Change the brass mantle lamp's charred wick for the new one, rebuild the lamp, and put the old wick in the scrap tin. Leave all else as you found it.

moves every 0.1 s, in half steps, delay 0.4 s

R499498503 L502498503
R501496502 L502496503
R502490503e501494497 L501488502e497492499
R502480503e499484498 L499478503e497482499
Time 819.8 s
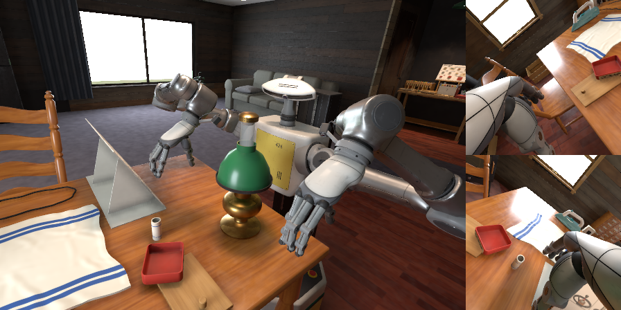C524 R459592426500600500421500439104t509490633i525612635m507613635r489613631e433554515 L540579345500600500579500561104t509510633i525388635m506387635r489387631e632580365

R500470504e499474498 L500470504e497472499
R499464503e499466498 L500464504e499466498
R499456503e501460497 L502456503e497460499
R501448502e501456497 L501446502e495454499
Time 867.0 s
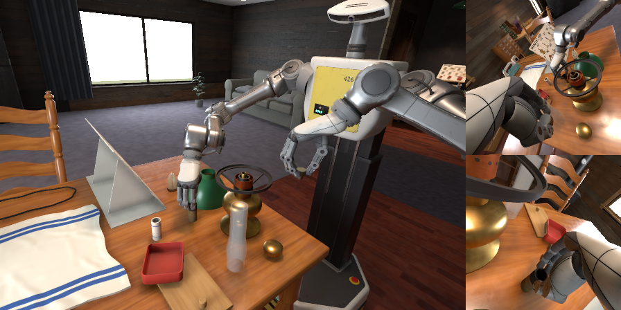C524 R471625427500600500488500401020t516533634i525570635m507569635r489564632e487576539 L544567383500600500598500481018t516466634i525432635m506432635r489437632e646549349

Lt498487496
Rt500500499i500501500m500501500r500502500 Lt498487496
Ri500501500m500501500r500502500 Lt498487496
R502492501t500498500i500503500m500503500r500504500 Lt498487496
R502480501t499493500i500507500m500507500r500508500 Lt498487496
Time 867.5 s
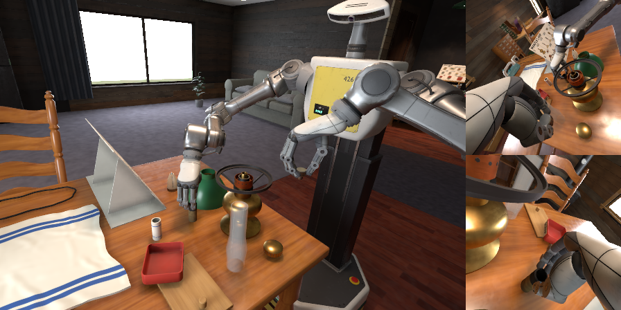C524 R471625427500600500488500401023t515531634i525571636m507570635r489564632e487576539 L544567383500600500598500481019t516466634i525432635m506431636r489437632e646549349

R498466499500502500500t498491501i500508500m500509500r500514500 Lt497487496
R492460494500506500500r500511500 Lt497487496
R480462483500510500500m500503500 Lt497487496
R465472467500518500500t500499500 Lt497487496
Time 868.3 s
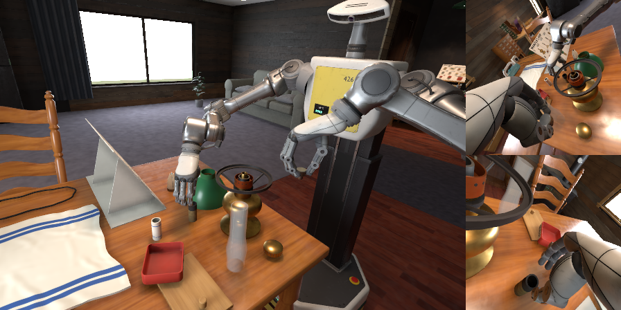C524 R469618426500600500484500401043t514521634i525580636m507581635r489580632e486573538 L544567383500600500598500481019t516466634i525432635m506432636r489437632e646549349

R448494452500532503500 Lt497487496
R451498455500528503500 Lt497487496
R460506463499522502500 Lt497487496
R474514478498516503500 Lt497487496
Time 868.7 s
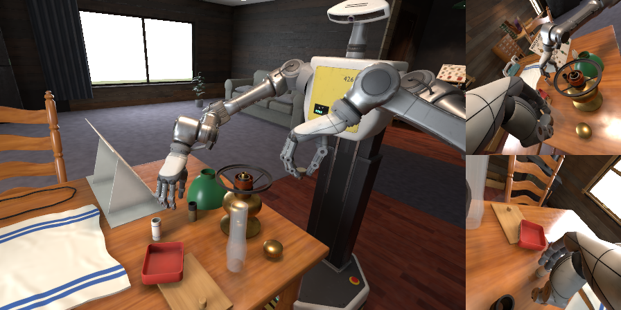C524 R459615415501600500463501407043t514521634i525581636m507581635r489581632e486572525 L544567383500600500598500481019t516466634i525432635m506432636r489437632e646549349

R487514491 Lt497487496
R497510500499504502500 Lt497487496
R500502503 Lt497487496
Lt497487496
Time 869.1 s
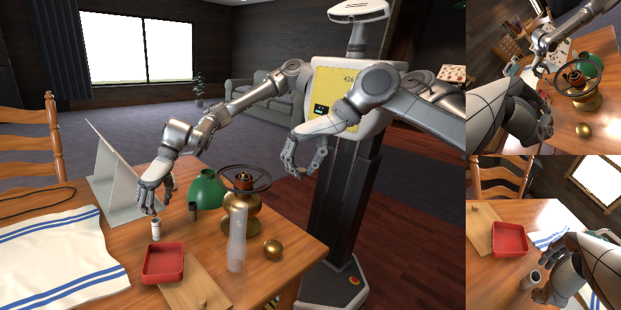C524 R449615406502600501445501416043t514521634i525581636m507581635r489581632e488571512 L544567383500600500598500481019t516466634i525432635m506432636r489437632e646549349

Lt497487496
R502506501t501503500i500496500m500497500r500497500 Lt497487496
R502520501t500506499i500496499m500498499 Lt497487496
R502532501t500501500i500499500m500499500r500499500 Lt497487496
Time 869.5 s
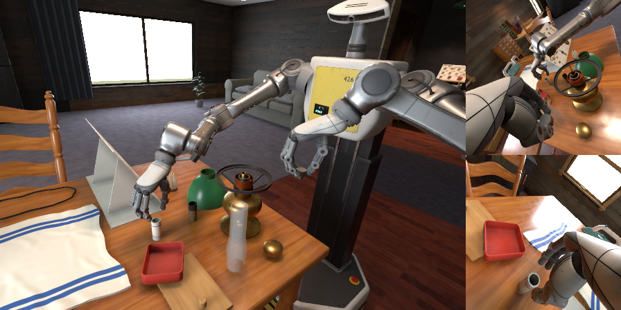C524 R447618404501600500442500419043t514521634i525581636m507581635r489581632e489572509 L544567383500600500598500481019t516467634i525432635m506432636r489437632e646549349

R502534501500500503500t500501500i500499500r500499500 Lt497487496
R502526501t500508499i500495500m500498500r500495500 Lt497487496i498510497
Rt500500501i500499500m500499500r500498500 Lt497487496
R502502504t500501500i500498500m500496500r500496500 Lt497487496
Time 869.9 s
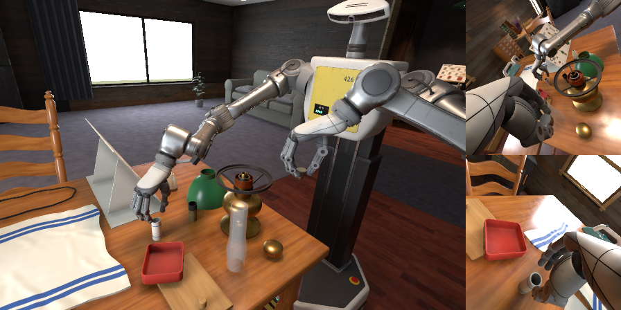C524 R447620404501600500442500418036t514525634i525577635m507578635r489578632e490573509 L544567383500600500598500481019t516467634i525432635m506432636r489437632e646549349

Rt500502500i500496500m500494500r500495500 Lt497487496
Rt501508500i500491500m500491500r500494500 Lt497487496
Rt501509500i500493500m500490500r500494500 Lt497487496
Rt500501500i500495500m500495500r500494500 Lt497486496
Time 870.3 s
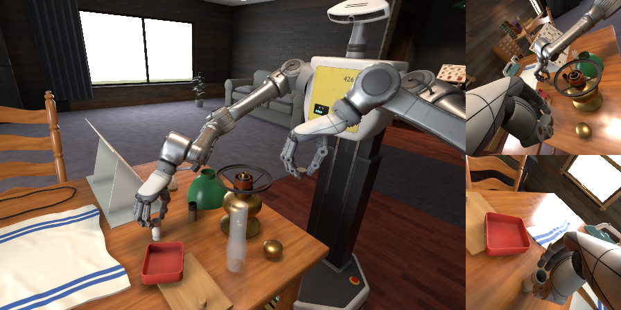C524 R447625404499600500442500418033t515527634i525575635m507577635r489575632e492575508 L544567383500600500598500481019t516467634i525432635m506432636r489437632e646549349

Rt501509497i499496498m500499499 Lt497486496
R500492503t502520493i498491496m500497497 Lt497487496
R500478503t503529489i498487495m500494497 Lt497487496
R500456503498498499500t502526491i498485495m500492497 Lt497487496
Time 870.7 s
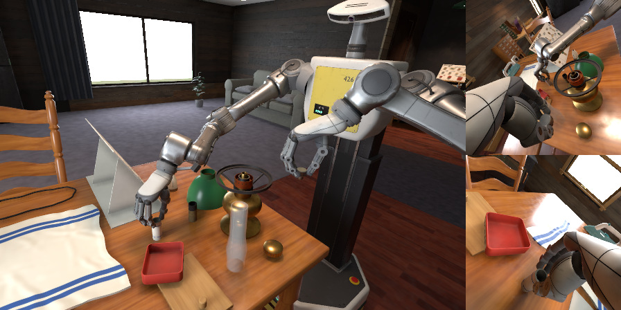C524 R447625404499600500442500418022t515531635i525569636m507569636r489568632e492575509 L544567383500600500598500481019t516467634i525432635m506432636r489437632e646549349

R503436502500496500500t502525491i498484495m500491497e480466503 Lt497486496m501504498
R506418502500492500500t502524491 Lt497486496
R511404505500488500500t502524491 Lt497486496
R517396507501486498500t502524491 Lt497486496m500504499
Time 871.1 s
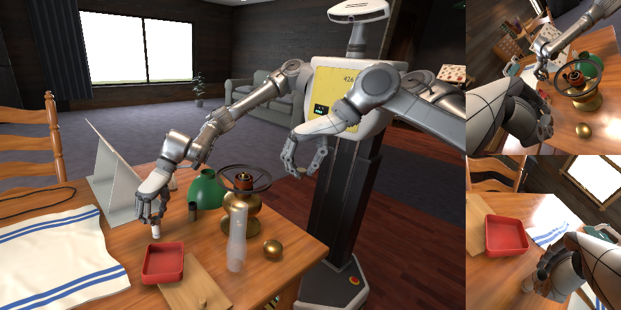C524 R447622404499600500442500418020t516534633i525569635m507571635r489565632e491574509 L544567383500600500598500481019t516467634i525432635m506432636r489437632e646549349

R526392509501486498500t502524491 Lt497486496
R539396511501484498500t502524491 Lt497486496
R554406514501482498500t502524491 Lt497486496
R567418519500480500500t502524491m499490496 Lt497486496
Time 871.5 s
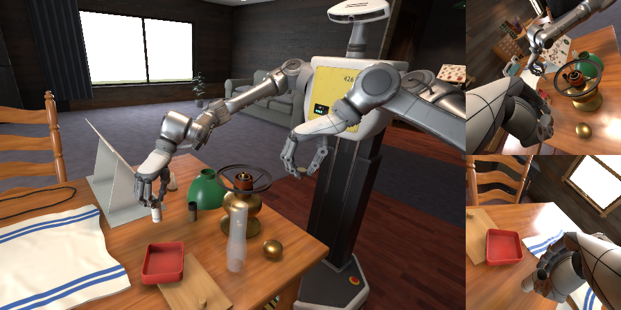C524 R449605404499600500448499415020t516534633i525569635m507571635r489565632e487567511 L544567383500600500598500481019t516467634i525432635m507432635r489437632e646549349

R584434524500480497500t501524491 Lt497486496
R593448525500480497500t501524491e490484520 Lt497486496
R597456526501480498500t501524491 Lt497486496
R600458526501480498500t501524491 Lt497486496
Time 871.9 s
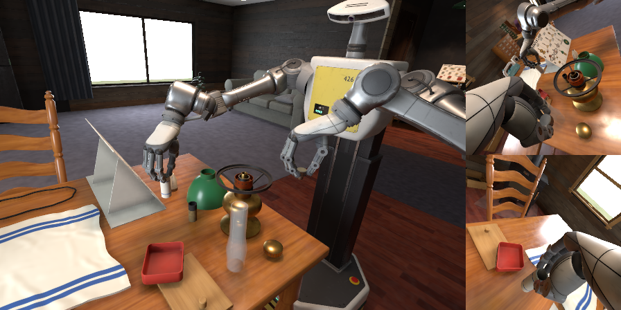C524 R457585407499600500458499409020t516534633i525569635m507571635r489565632e482559514 L544567383500600500598500481019t516467634i525432635m507432636r489437632e646549349

R600458526502480497500t501524491 Lt497486496
R599458527502480497500t501524491 Lt497486496
R599458527501482498500t501524491i498483494 Lt497486496
R599464527501484498500t501524491 Lt497486496
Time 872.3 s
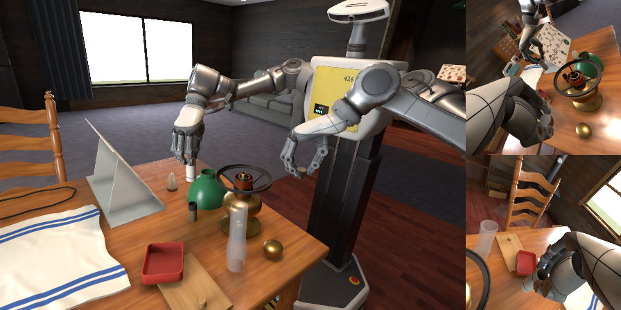C524 R476575412499600499471499404020t516534633i525569635m506570635r489565632e480556519 L544567383500600500598500481019t516467634i525432635m507432636r489437632e646549349

R596476525501486498500t501524491 Lt497486496
R584494521501488498500t501524491 Lt497486496
R564518517501490498500t500524492 Lt497486496
R542534511t500524492 Lt497486496
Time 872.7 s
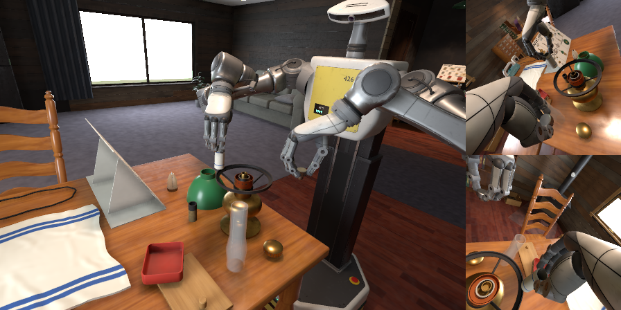C524 R496566417499600500484499401020t516534633i525569635m506570635r489565632e479554520 L544567383500600500598500481019t516467634i525432635m507432636r489437632e646549349

R521536508500496497500t500524491 Lt497486496
R509526504500496497500t500524491 Lt497486496
R502512504t500524491i498484495 Lt497486496
Rt500524491 Lt497486496
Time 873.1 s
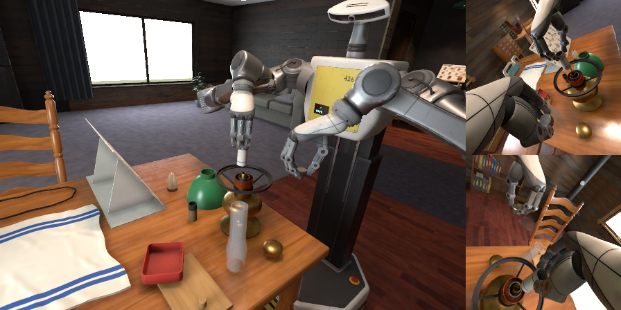C524 R512567421499600500492500400020t516534634i525569635m506570635r489565632e480555518 L544567383500600500598500481019t516467634i525432635m507432636r489437632e646549349

Rt500524491 Lt497486496
Rt500524491 Lt497486496
Rt500524491 Lt497486496
R501502506497500500500t500524491 Lt497486496
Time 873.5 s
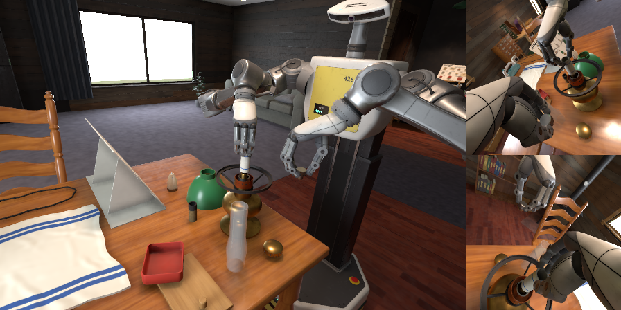C524 R513572422500600500494500400020t516534634i525569635m506570635r489565632e481559520 L544567383500600500598500481019t516467634i525432635m507432636r489437632e646549349

R503506507t500524491 Lt497486496
R501508506t499524491 Lt497486496
R500508503499498502500t499524491 Lt497486496
R500510503499492502500t499524491 Lt497486496
R500512503500488500500t499524491 Lt497486496
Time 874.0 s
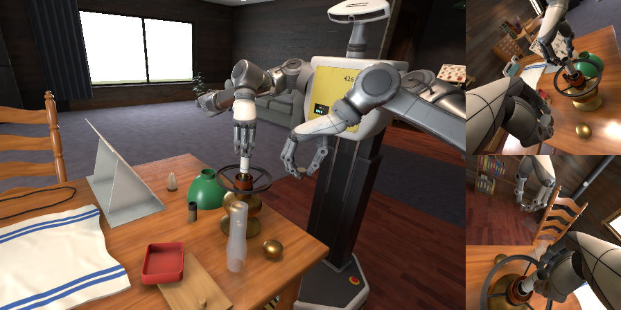C524 R513572422500600499494499400020t516534634i525569635m506570635r489565632e481560520 L544567383500600500598500481019t516467634i525432635m507432636r489437632e646549349

R500512503500488500500t499524491 Lt497486496
R500510503500486500500t499524491 Lt497486496
R500508503498482499500t499524491 Lt497486496
R500506503498476499500t499524491 Lt497486496
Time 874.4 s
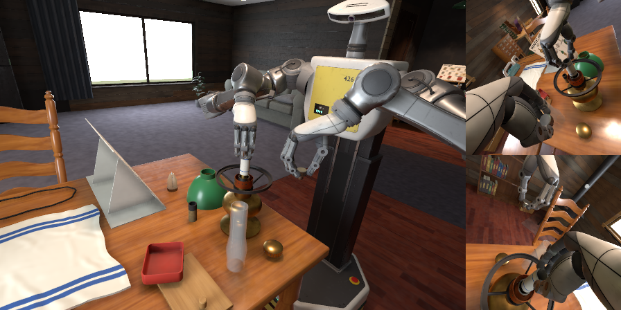C524 R513575422499600498497498400020t516534634i525569635m506570635r489565632e481561522 L544567383500600500598500481019t516467634i525432635m507432636r489437632e646549349

R500504503500472500500t499524491 Lt497486496
R500502503500468500500t499524491 Lt497486496
R500502503500468500500t498523491 Lt497486496
R499504502498468499500t498523491 Lt497486496
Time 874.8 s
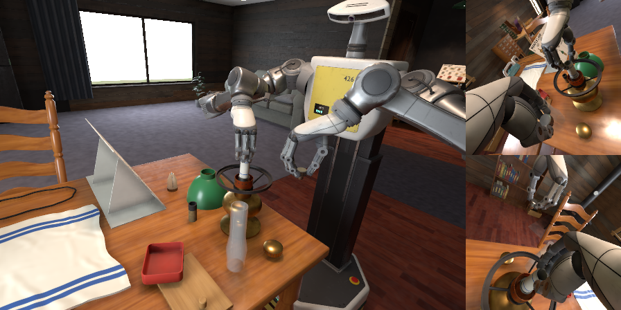C524 R513577422500600498509498400020t516534634i525569635m506570635r489565632e481562524 L544567383500600500598500481019t516467634i525432635m507432636r489437632e646549349

R500504503498470499500t498523491 Lt497486496
R500504503500478500500t498524491i498484494 Lt497486496
R502500501500488500500t498524491 Lt498486496
Rt498524491 Lt498486496
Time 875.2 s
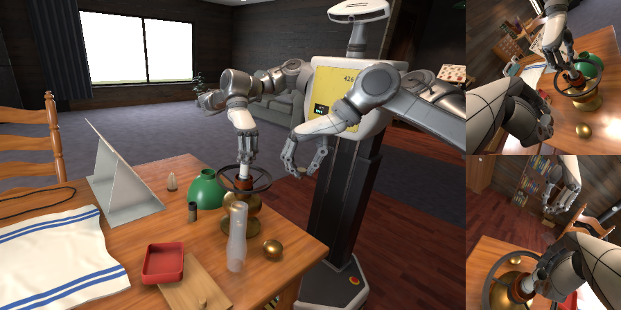C524 R513578422500600498531499405020t516534633i525569635m506570635r489565632e480559525 L544567383500600500598500481019t516467634i525432635m507432636r489437632e646549349

Rt497521493i498486495m501492497 Lt498486496
Rt496515496i499489497m501494498 Lt498486496
R500504503t496514496 Lt498486496
R500514503t496514496i499490497m500495498 Lt498486496
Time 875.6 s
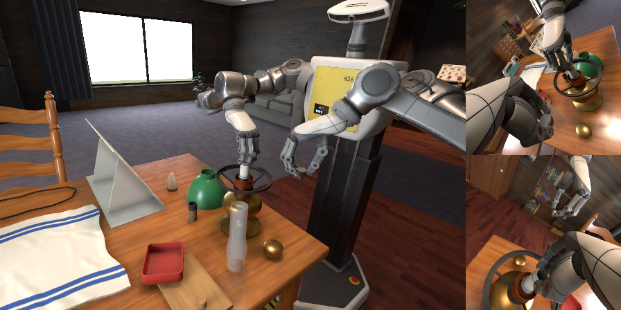C524 R513579422500600498544498410020t516534633i525569635m506570635r489565632e480558525 L544567383500600500598500481019t516467634i525432635m507432636r489437632e646549349

R500526503t496514495i498492497 Lt498486496
R502532504t496514496 Lt498486496
R502534504t496514496 Lt498486496
R500532503t496513496i499492498m500496499 Lt498486496
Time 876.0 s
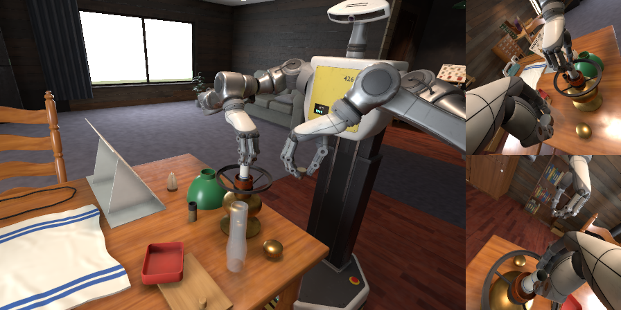C524 R513580422500600498544498410021t516532634i526568635m507570635r489565632e480558525 L544567383500600500598500481019t516467634i525432635m507432636r489437632e646549349

R500530503t496513496 Lt498486496
R500522503t496513496 Lt498486496
R500514503t498507498i499496499m500498499 Lt498486496
Rt500501500i500499500m500499500 Lt498486496
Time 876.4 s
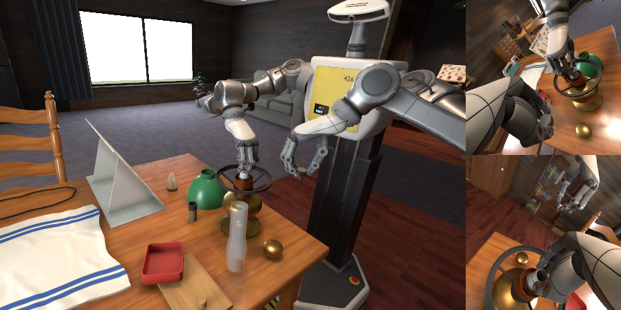C524 R513586422500600498544498410021t515532634i525568635m507570635r489565632e481562526 L544567383500600500598500481019t516467634i525432635m507432636r489437632e646549349

Rt500499500i500501500m500500499r500501500 Lt498486496
Rm500501500 Lt498486496
Rt500499500i500501500m500501500r500502500 Lt498486496
Ri500501500m500502500r500502500 Lt498486496
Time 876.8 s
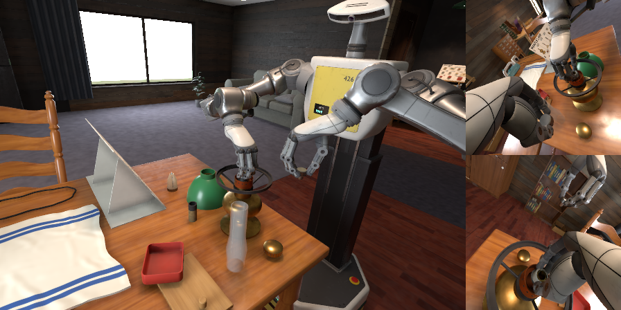C524 R513591422500600498544498410022t515531634i525569635m507570635r489565632e482565527 L544567383500600500598500481019t516467634i525432635m507432636r489437632e646549349

R500492503t500498500i500503500m500503500r500503500 L497498508t498486496
R500478503t499495500i499507500m500507500r500507500 L489500519t498486496
R498462503500502500500t500498500i500503500m500502500r500505500 L478504534t498486496
R491446506500504500500t499496500i500504500m500504500r500509500 L466506550t498486496
R475446514500506500500t499494500i500506500m500505500r500510500 L454508563t498486496
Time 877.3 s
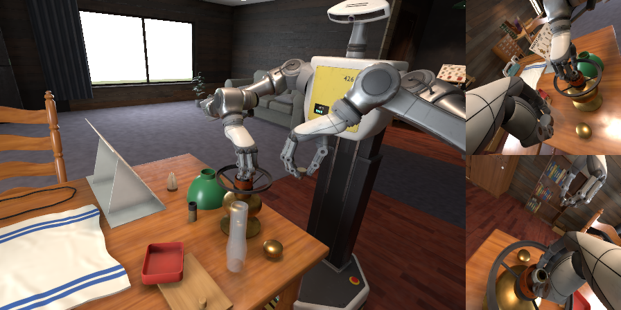C524 R513591422500600498544498410025t515529634i525570635m507572635r489567632e482565527 L544567383500600500598500481019t516467634i525432635m507432636r489437632e646549349

R452460525500510500500t498490500i500510500m500509500r500512500 L442510576t498486496
R429482533501514498500i500508500m500507500r500509500 L436512585t498486496
R412504540501518498500t499495500i500505500 L436512587t498484495i498511496m499505498
R407520543500520500500 L438512586t498481494i498512496m499506498
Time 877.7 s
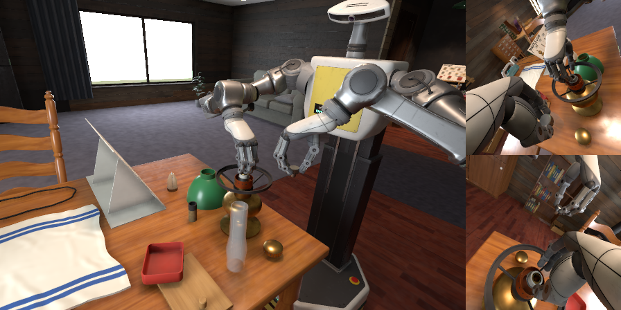C524 R512584422500600498543498410033t515526634i525575635m507576635r489574632e481561526 L540568389500600500598500481019t516467634i525432635m507432636r489437632e638551349

R407528546502522501500 L439516584t499480494i498513496
R409532547502524501500 L448524576t499480494
R412534552502526501500 L459538559t499481494
R418534559499526502500 L475542538t498481493
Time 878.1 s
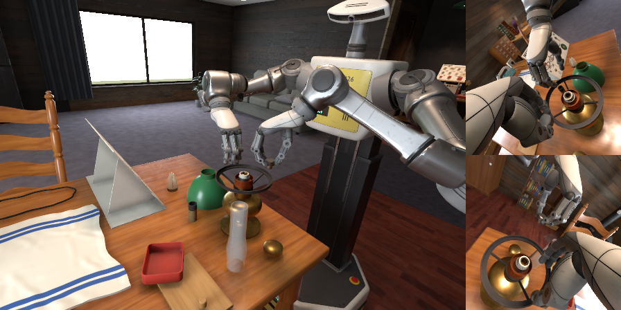C524 R499580428501600499534498406052t513517634i525585635m507585635r489586632e479557534 L527571405501600500598499481019t516467634i525432635m507432635r489437632e618556354

R421534564500526503500 L490538517t498481493
R426536567502526501500 L499526504t498481493
R431534571502526501500 Lt498481494m500506497
R435536576502526501500 L503502500t498481494
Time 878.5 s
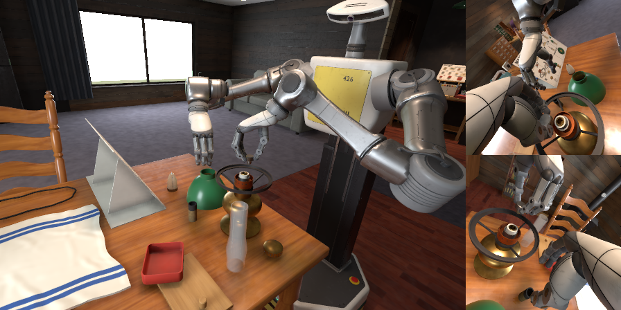C524 R479587438501600499517499402054t513516634i525586636m507585635r489587632e480558547 L515576420501600499598499481018t516466634i525432636m506432636r489437632e601560362

R438536581502524501500 Lt498481494
R443540582502522501500 Lt498481494m500506498
R447544580500522503500 Lt498481494
R454550570500518503500 Lt498481494
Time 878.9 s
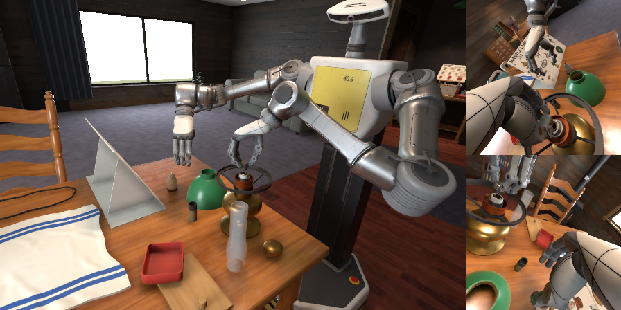C524 R462594452501600499499499400054t513516634i525586636m507585635r489587632e483559561 L513582422500600500598500481018t516466634i525432636m506432635r489437632e601564364

R463556555502514501500 Lt498481494
R476552537500510500500 Lt498481494
R489542519500506500500 L503500500t498481494
R497526508502504501500 Lt498481494
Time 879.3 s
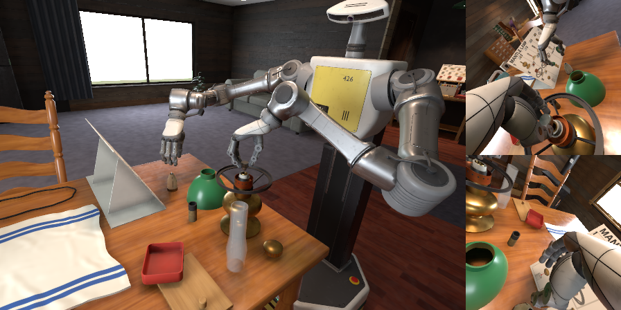C524 R449603468500600500482500402054t513516634i525586636m507585635r489587632e488559574 L513582422500600500598500481018t516466634i525432636m506432635r489437632e601564364

Lt498481494
Lt497481494
Lt497481494
R503498500 Lt497481494
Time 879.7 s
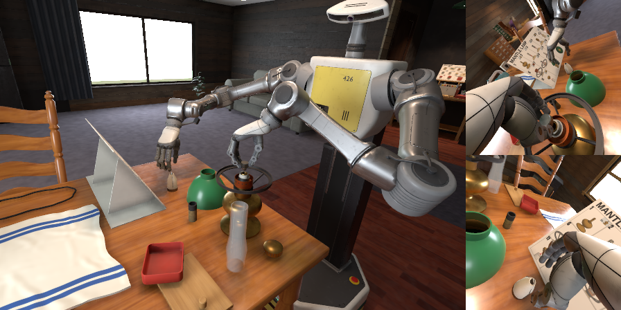C524 R443614477500600500474500403054t513516634i525586636m507585635r489587632e491562578 L513582422500600500598500481018t516466634i525432636m506432635r489437632e601564364

Lt497481494
Lt497481494
R505496496 L505498496t497481494
Lt497481494i499513495
Lt497481494
Lt497481494
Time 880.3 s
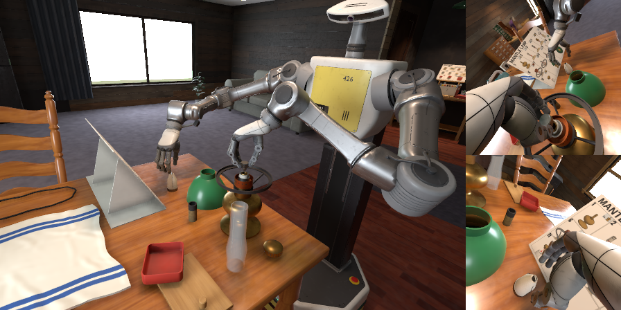C524 R443616477500600500473500404054t513516634i525586636m507585635r489587632e491563578 L513582422500600500598500481018t516466634i525432636m506432635r489437632e601564364

R503498500 Lt496486496i498509497m500504499
Lt496487496
L503500500t496487496
L501504498t496486496
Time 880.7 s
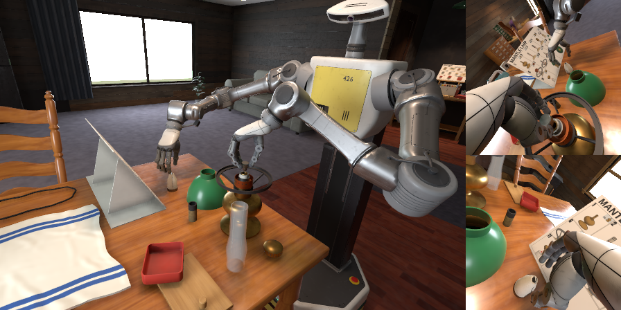C524 R443615477500600501473501404054t513516634i525586636m507585635r489587632e491563578 L513582422500600500598500481018t516467634i526433635m506432635r489437632e601564364

L501508498t496486496
L503510500t496486496
L504510501500506503500t496486496
L503510500500514503500t496486496
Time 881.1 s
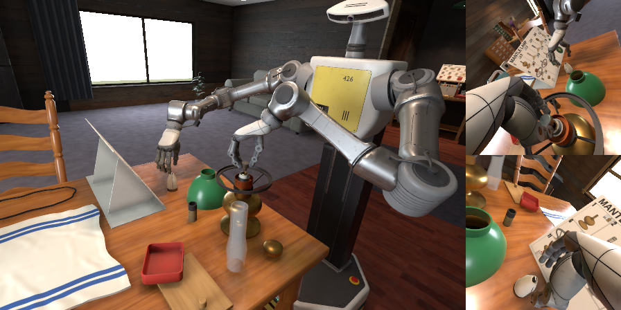C524 R443616477500600500473500404054t513516634i525586636m507585635r489587632e491563578 L513582422500600500598500481019t516467634i525432635m506432635r489437632e601564364

L504510498500518500500t496486496
L503510500500518500500t496486496
L503510500t496486496
L503510500500504500500t496486496
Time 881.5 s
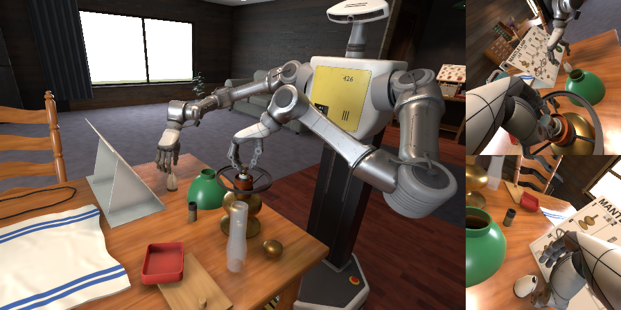C524 R443616477500600500473500404054t513516634i525586636m507585635r489587632e491563578 L513584422500600500598500479019t516467634i525433635m506432635r489437632e602566364

Lt496486496
Lt496485495
Lt496483495i499511497
Lt496482494m500505498
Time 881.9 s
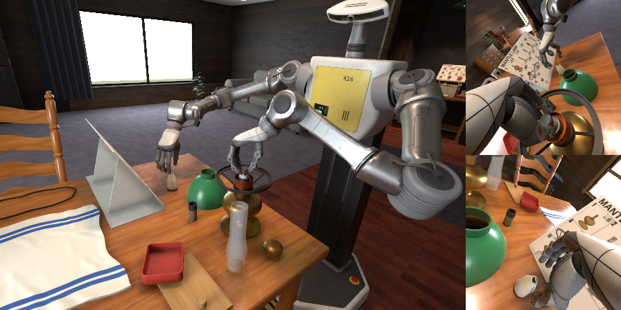C524 R443616477500600500473500404054t513516634i525586636m507585635r489587632e491563578 L513586422499600500595500469019t516467634i525433635m506432635r489437632e604566363

R503498500t500503500i500498500m500499500r500498500 L504500501t497485495i499509497m500504498
R501508498i500499500m499500500r500496500 Lt499494499i499503499m500502500
R501520498t501508499i500496499m500498500 Lt500501500i499500500m500500501
R503536500t500501500i500498500m500498500 Li500499500m500499500r500499500
R503548500t500504500i500497500m500499500 Lt500501500i500499500r500498500
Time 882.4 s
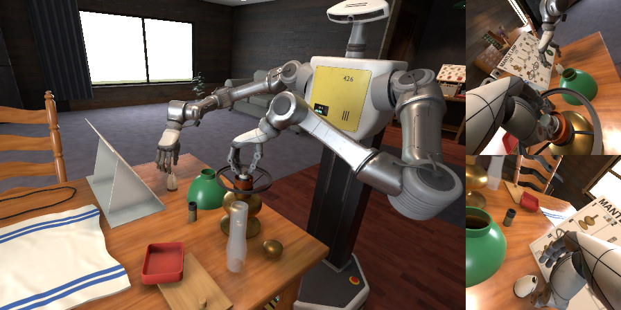C524 R443616477500600501473501404054t513516634i525586636m507585635r489587632e491563578 L513587422500600500595500468018t516467634i526433635m506432635r489437632e604566363

R503552500t500498500i500500501m500499500 L503500500t500501500m500499500r500498500
R503550500499500502500t500498500 L503498500
R503542500 L503486500t499504500i500496500m500496500r500496500
R503530500t500501500i500497499r500498500 L503470500t500501500i500499500m500498499r500497500
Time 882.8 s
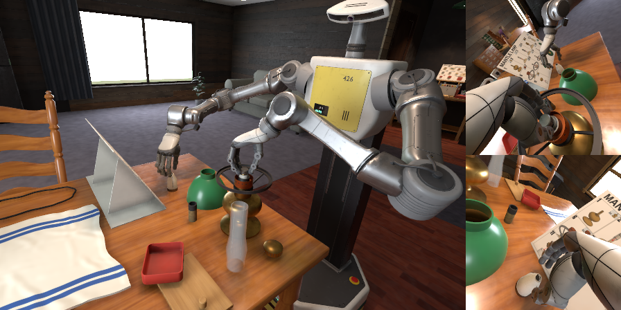C524 R443621477500600501474501404046t514521634i525583635m507584635r489583632e492565577 L513588422500600500595500468022t515469634i525431635m506431636r489437632e604566363

R503512500t501505500i500494499m500496500r500494500 L501462491500498500500t500503500i500496500m500496499r500494500
R502502501t501508500i500491499m500492500r500491500 L501462481500496500500t499505500i500494500m500494500r500489500
Rt502510500i500490500m500490500r500494500 L498470459500492500500t499509500i500490500m500491500r500489500
Rt500503500i500496500m500494500r500494500 L493482435500488500500t498511500i500489500m500490500r500488500
